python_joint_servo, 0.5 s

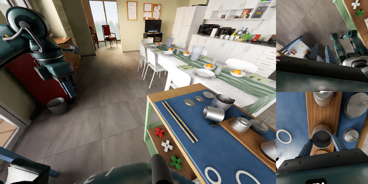R joints -18 122 -20 91 -46 53 -60, 370 -543 921, 5 10 -99, 70 -72 -3, 65. L joints 97 73 -66 121 -71 116 28, 334 319 1095, -1 1 -100, -41 -91 0, 23. Torso joints 375. Base. Head 11 39. Camera 114 16 1314, 77 15 -62, 19 -98 0
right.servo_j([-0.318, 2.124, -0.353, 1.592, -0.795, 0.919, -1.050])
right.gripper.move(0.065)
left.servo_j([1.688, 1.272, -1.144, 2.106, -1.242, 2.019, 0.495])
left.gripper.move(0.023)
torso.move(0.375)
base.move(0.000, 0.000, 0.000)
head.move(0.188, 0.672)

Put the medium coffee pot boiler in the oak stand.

right.servo_j([-0.329, 2.124, -0.343, 1.591, -0.797, 0.916, -1.045])
right.gripper.move(0.055)
left.servo_j([1.687, 1.273, -1.144, 2.107, -1.242, 2.018, 0.494])
